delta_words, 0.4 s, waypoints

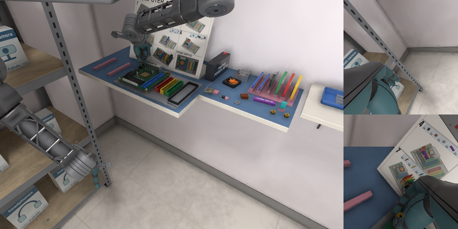R -143 452 932, -1 100 -1, 22 1 98, 7, tips 15 37 124, 23 57 124, 7 60 125, -10 40 65. L -307 732 497, 0 100 -1, 34 -1 -94, 96, tips 15 12 123, 21 -106 124, 4 -106 125, -13 -107 122. Camera 1364, 0 64 77, 100 0 0

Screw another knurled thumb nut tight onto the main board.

R right 2 away 1 cw 49 close 6t500505499i500498499m499497499r500500499 L away 1
